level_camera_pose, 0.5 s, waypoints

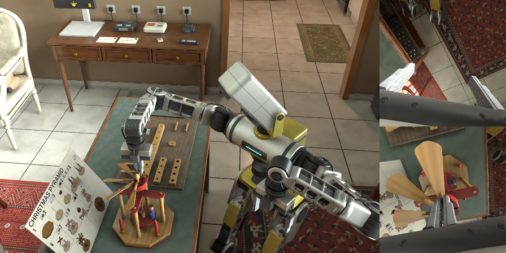R -214 1016 1075, 0 100 0, 99 0 -13, 5. L 241 946 778, 0 100 0, 69 0 -72, 110. Base. Camera 2097, -1 60 80, 100 2 0
R446754519500600500599500487005 L560737445500600500569500428110 B500500500

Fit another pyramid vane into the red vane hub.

R446756519500600500599500487000
